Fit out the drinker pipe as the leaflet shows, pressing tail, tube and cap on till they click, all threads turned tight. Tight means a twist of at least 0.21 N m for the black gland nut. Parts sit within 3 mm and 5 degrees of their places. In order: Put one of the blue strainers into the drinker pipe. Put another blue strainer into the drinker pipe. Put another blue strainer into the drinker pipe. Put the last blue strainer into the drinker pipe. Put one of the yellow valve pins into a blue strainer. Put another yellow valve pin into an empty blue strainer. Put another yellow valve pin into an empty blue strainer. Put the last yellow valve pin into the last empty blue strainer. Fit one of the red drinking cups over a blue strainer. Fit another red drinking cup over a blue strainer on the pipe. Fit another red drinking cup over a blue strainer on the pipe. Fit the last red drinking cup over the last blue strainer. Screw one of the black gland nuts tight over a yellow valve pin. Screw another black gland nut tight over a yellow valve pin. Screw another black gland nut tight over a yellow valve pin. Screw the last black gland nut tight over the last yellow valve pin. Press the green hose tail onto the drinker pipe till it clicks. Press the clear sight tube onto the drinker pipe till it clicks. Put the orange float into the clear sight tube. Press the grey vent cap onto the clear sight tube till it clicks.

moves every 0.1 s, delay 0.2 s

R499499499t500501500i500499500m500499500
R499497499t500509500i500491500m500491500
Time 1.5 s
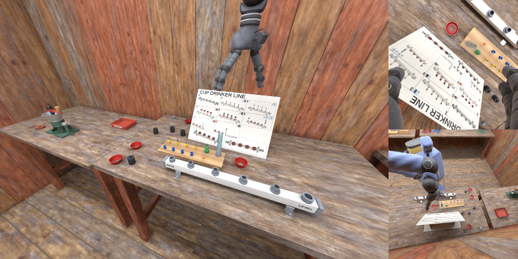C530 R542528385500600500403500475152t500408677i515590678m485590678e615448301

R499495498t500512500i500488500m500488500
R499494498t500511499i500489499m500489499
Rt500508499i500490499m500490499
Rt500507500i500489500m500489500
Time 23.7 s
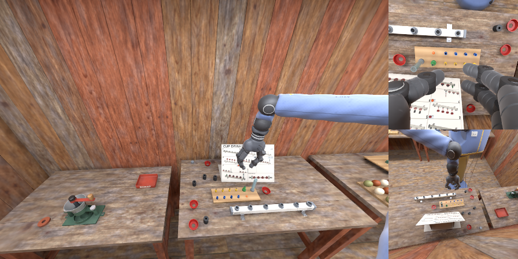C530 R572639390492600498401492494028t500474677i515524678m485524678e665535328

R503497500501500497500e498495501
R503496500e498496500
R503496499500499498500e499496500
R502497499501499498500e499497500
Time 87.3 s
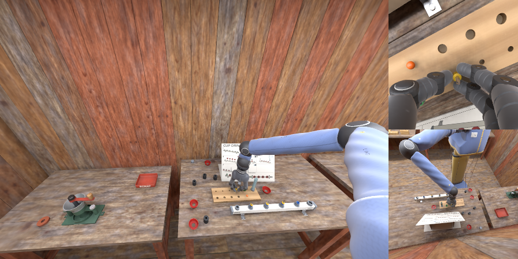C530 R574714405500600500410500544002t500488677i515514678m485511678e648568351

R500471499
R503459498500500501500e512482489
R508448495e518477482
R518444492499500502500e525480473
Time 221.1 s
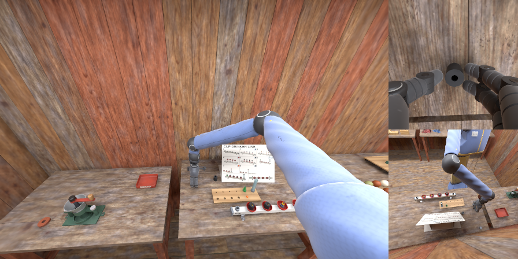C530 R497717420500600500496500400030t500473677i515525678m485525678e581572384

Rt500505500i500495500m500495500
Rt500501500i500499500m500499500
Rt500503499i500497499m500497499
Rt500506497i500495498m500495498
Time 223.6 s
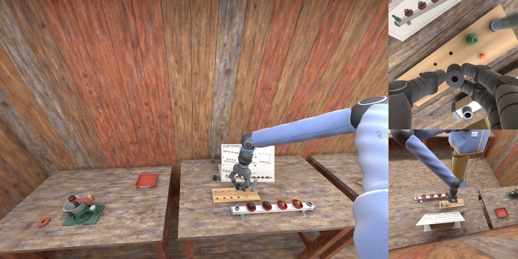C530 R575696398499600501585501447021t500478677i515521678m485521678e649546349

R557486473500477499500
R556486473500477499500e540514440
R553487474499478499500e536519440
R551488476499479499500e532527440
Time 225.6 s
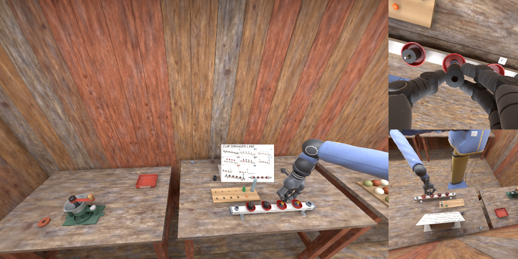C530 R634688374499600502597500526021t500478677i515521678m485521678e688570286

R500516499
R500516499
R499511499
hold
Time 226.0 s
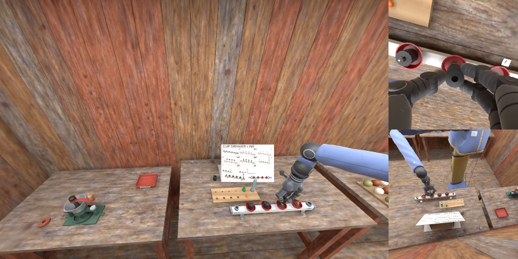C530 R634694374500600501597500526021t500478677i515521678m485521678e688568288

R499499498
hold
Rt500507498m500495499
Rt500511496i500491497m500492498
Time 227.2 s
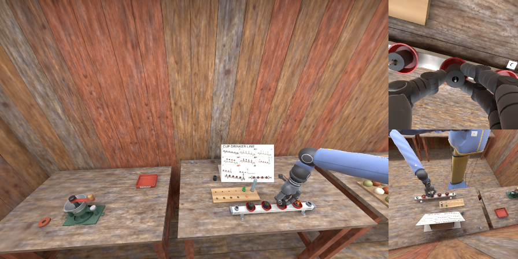C530 R634700374500600502597500526019t500479676i515521678m485521678e687567291

R499498500501540500500
R500498499500545500500
R500498500500546500500
R499499500500547499500
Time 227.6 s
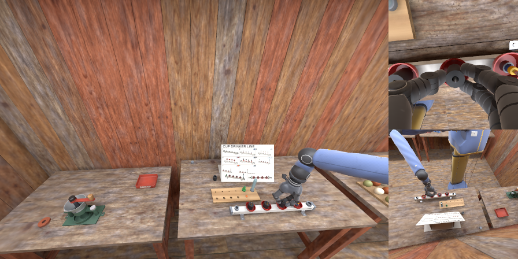C530 R634700374500600502599500483019t500479676i515521678m485521678e687567291

R500498500500547499500
R500498500500548500500
R500498500501549500500
R500499499501549499500
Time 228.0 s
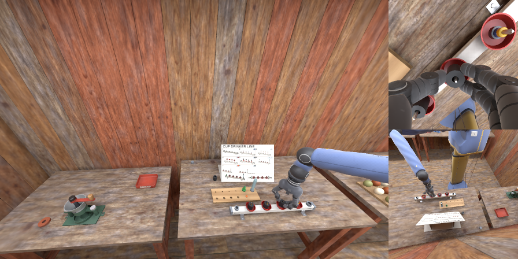C530 R634700375502600501565500424019t500479676i515521678m485521678e686566293

R500498499501548499500
R500499499500548500500
R500498499500549500500
R501498499500549500500
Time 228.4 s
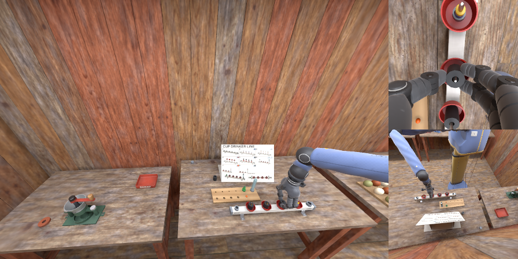C530 R634700375502600501498501400019t500479676i515521678m485521678e686566294

R500498499501548500500
R500499498500548499500
R500499498500549499500
R500499498500549500500
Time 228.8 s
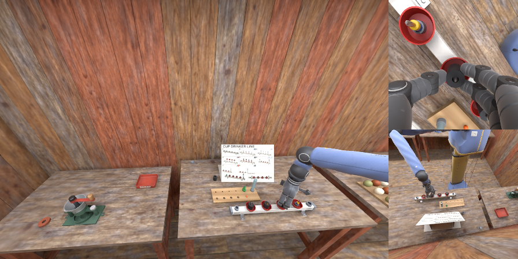C530 R635700375502600499432501427019t500479676i515521678m485521679e686567294

R500498498501549500500
R499497498501548499500
R499497498500548499500m500488496
R499498499500549500500
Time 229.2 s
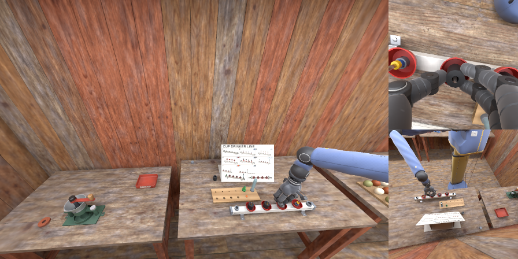C530 R635701374501600499400501499019t500479676i515521678m485521679e686567293

R499497499500549500500
R499497499500549500500
R499498499500549500500
R498497499501549499500
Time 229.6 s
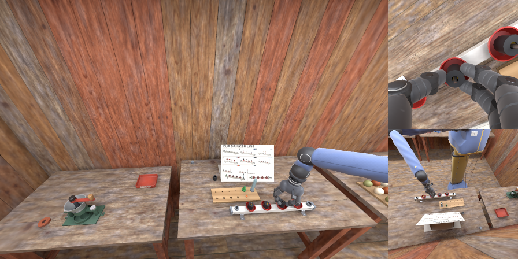C530 R635701374500600498419501558019t500479676i515520678m485520678e686567292

R498497499501549499500
R498497499500549500500
R498498499500549500500
R498498500500549500500
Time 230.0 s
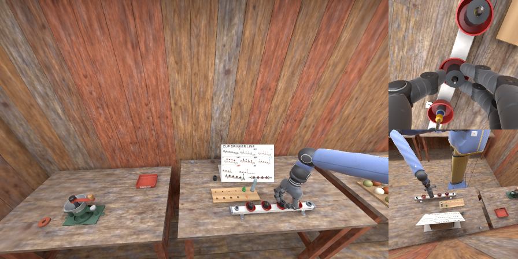C530 R634701374499600500478500597019t500478676i515520678m485520678e687567291

R498497500501546500500
R499497500501541500500
R499497499500527500500
R499497499500511500500
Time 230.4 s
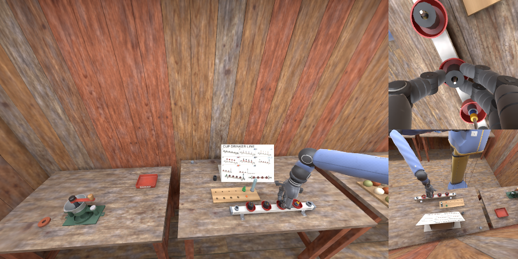C530 R634701374499600501547500588019t500478676i515520678m485520678e687568290

hold
hold
R499497499500498500500t500509497i500494499m500493498
R499497499500494500500t500502500i500499500m500498500
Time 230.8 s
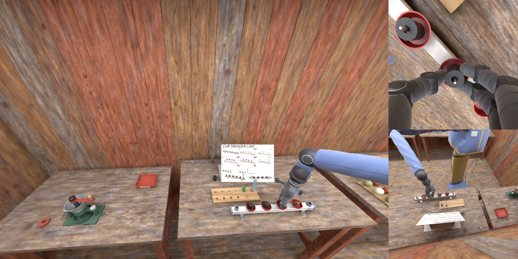C530 R634701374499600501567500574019t500478676i515520678m485520678e687568290

R499496499500484500500t500499500i500501500m500501500
R500497499500472500500t500498500i500502500m500502500
R500498499500461500500t500497499i500503499m500503499
R500498499500455500500t500496499i500505499m500506499
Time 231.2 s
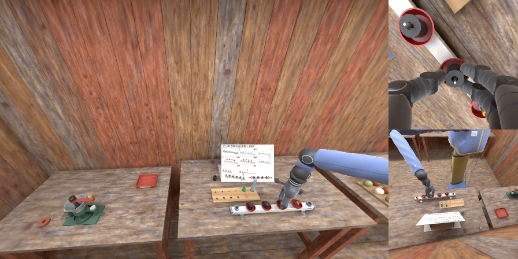C530 R634701374498600501558500582022t500477677i515521678m485521679e687568290

R499498499500452500500t500496500i500504500
R499498498500451500500t500498500
R500498499500451500500m500501500
R500499499500451500500i500501500
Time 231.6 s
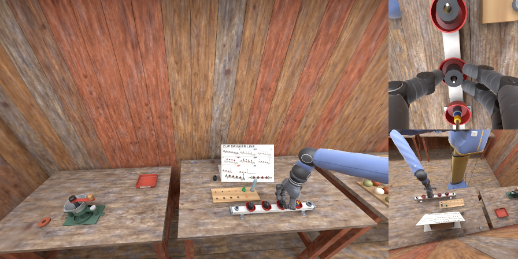C530 R634701374498600500498500600031t500472676i515525677m485526678e687568291

R500499499500451500500
R499498499500451500500
R499498499500451500500
R499498499500452500500
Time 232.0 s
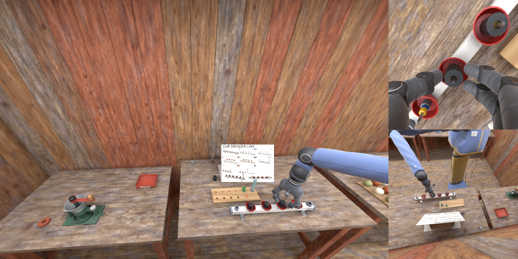C530 R634701374499600499432500573032t500472676i515526678m485527678e687568292

R500498499500451500500
R500498499500451500500
R499498499500451500500
R498498500500451500500
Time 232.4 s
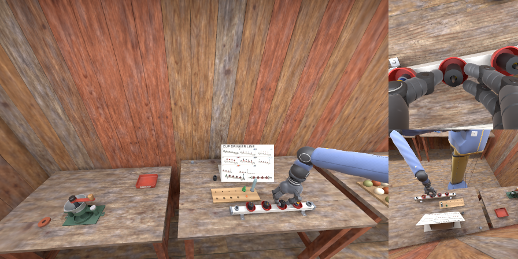C530 R634701374500600498400500501033t500472676i515527678m485527678e686568293

R498499500500451500500
R499499500500451500500
R499498499500451500500
R498498499501451500500
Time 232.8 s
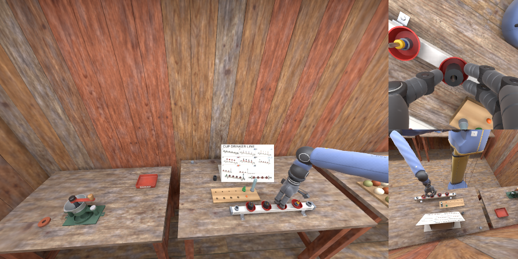C530 R634701374502600499425500434033t500472676i515527678m485527678e686568293

R498498498501451500500
R499498498500451500500
R499498499500452500500
R499499499500453500500
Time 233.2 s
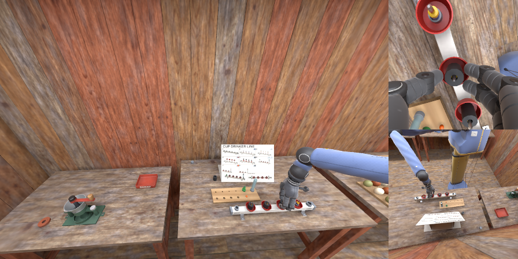C530 R634701374502600501488501401033t500472676i515527678m485527678e686568292

R499499499500454500500
R499498498500453500500
R499498498500453500500
R499498498500453500500
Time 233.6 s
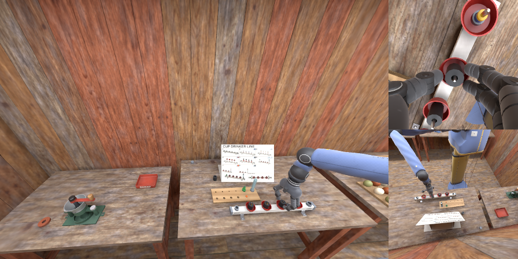C530 R634701375502600501555500416033t500472676i515527678m485527678e687568292

R498498499500454500500
R498498498500453500500
R499499498500454501500
R500498498500457501500
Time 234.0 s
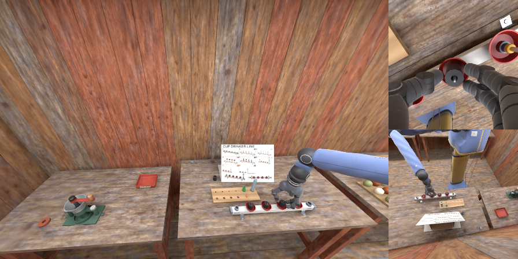C530 R634701374501600502596500471033t500472676i515527678m485527678e687568291

R499498499500463500500
R499498498500478500500
R499499499500492500500
hold
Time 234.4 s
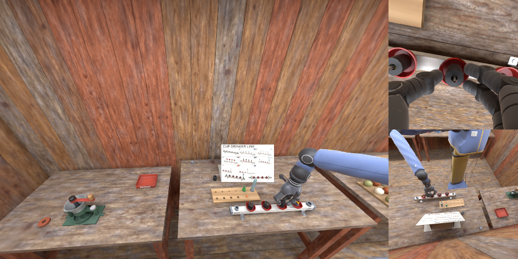C530 R634701374499600502597500524033t500472676i515527678m485527678e687568290

hold
R499498499500502500500t500504500i500496500m500496500
R499498499500504500500
R499499499500505500500t500504500i500496500m500495500
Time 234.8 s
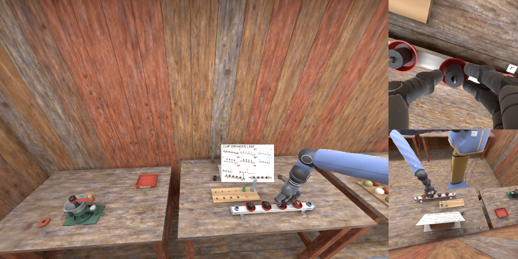C530 R634701374499600502595500531033t500472676i515527678m485527678e687568290

R499499499500506500500t500504500i500496500m500495500
R499498499500513500500t500501500i500496500m500495500
R499498499501521500500t500499500i500496500m500501500
R499498500501532499500t500501500i500501500m500499500
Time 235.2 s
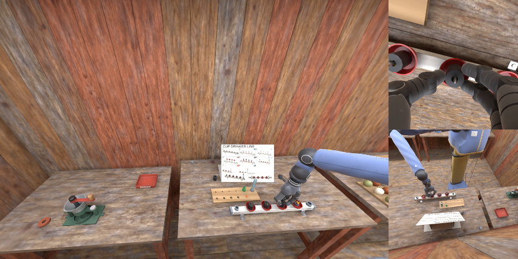C530 R634701374499600501597500522023t500476677i515522678m485522678e687568291

R498498500500542499500t500507498i500498499m500495498
R498499499500546500500t500512496i500494497m500490497
R499499499500547500500t500513495i500490497m500488496
R500498499500547500500i500490497m500488496
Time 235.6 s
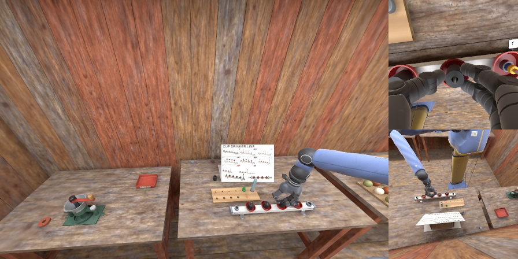C530 R633701375501600502596500471021t500478676i515521678m485523678e687568291

R499498499500547500500
R499498499501547500500
R499498499501548499500
R499498499500548500500
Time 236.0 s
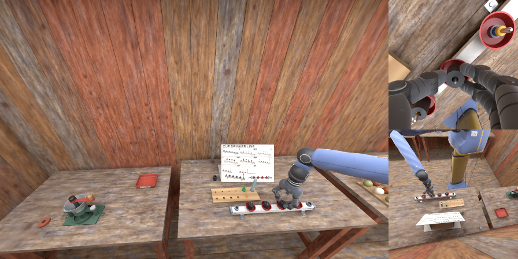C530 R634701375501600501562500422019t500479676i515520677m485522678e686568292

R499498499500547500500
R499498499500547500500
R499498499500548500500
R499498499500549500500
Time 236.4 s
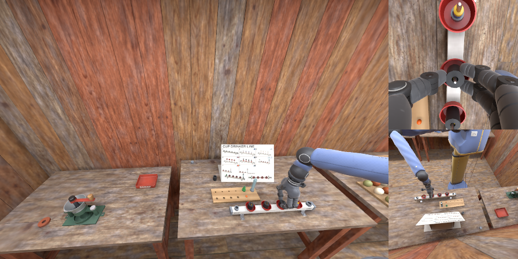C530 R634701375502600500488501401019t500479676i515520677m485522678e686569293

R499498499501549500500
R498498499501549499500
R498498500500550500500
R498498500500550500500
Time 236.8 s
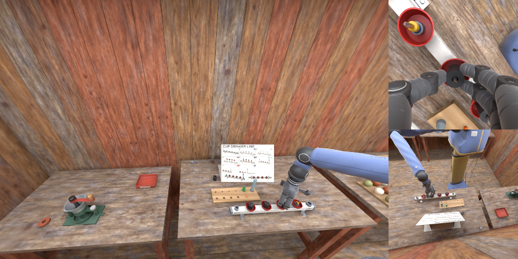C530 R635701374502600499432501427019t500479676i515520677m485522678e686569293

R499498500501549500500
R499498500501549500500
R499498500500550500500
R499498500500550500500
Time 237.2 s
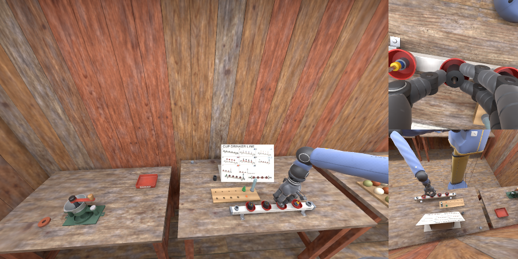C530 R635701374501600498400501492019t500479676i515519677m485521678e686569293

R499498500501550499500
R499498500501549499500
R499498500501549500500
R499498500500549500500
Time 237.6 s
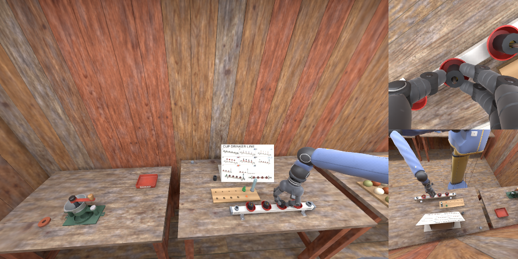C530 R634701374500600498421501561019t500478676i515519677m485521678e687569292

R499498500500548500500
R499498500501548500500
R499498499501548500500
R499498499500547500500
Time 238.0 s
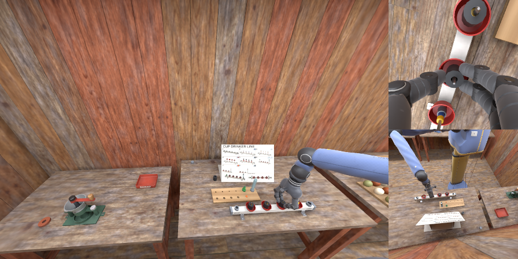C530 R634701374498600499489501599019t500478676i515519677m485521678e687568291

R499498499500545500500
R499498499500540499500
R499498499500527499500
R499498499500512500500
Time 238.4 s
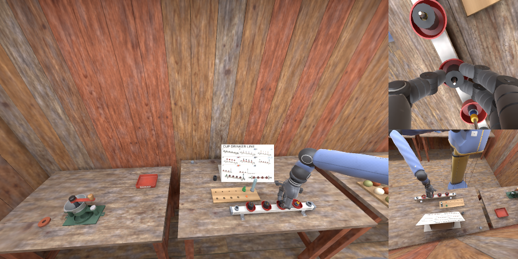C530 R634701374498600500548501588019t500478676i515519677m485521678e687568290

Rt500510497i500494498m500493498
Rt500509497i500496498m500494498
hold
hold
